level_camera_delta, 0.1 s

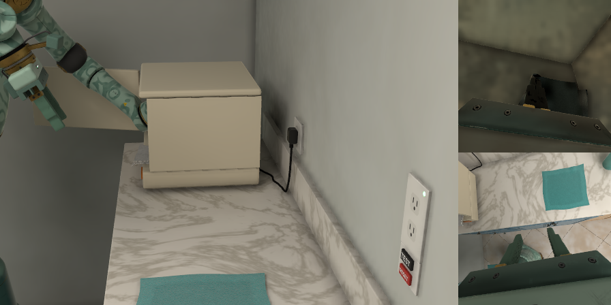R -331 345 1124, 46 88 10, 20 0 -98, 50. L -57 603 1699, 88 47 10, 11 1 -99, 0. Camera 1549, 0 34 94, 100 -1 0

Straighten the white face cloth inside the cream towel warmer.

R500500500 L510500505500500500500
